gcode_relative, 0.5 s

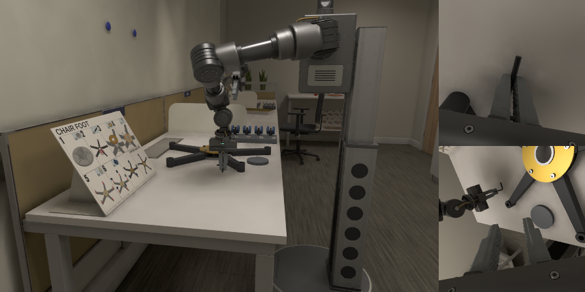R 450 -246 303, 1 71 -70, 0 -70 -71, 29. L 418 156 38, 0 0 -100, 99 14 0, 6. Base. Camera 142 1365 429, 23 -94 -24, -97 -23 0

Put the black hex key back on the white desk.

T1 G91 G1 X-0.4 Y-9.5 Z3.0
T2 G91 G1 X0.0 Y0.9 Z-0.2 A0.2 B0.0 C0.2 S0.0
